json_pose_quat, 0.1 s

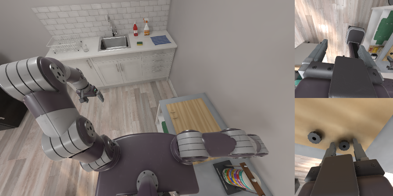R 54 -373 24, 0 0 -100, -79 -61 0, 52. L 389 329 432, 0 0 -100, 0 -100 0, 94. Base. Camera 11 -5 995, 55 -3 -83, -6 -100 0
{"right": {"position": [0.054, -0.373, 0.024], "rotation": [0.001, 0.896, -0.443, 0.001], "gripper": 0.052}, "left": {"position": [0.389, 0.329, 0.432], "rotation": [0.000, -1.000, 0.000, 0.001], "gripper": 0.094}, "base": [0.000, 0.000, 0.000]}

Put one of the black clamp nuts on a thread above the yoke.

{"right": {"position": [0.055, -0.373, 0.023], "gripper": 0.012}}
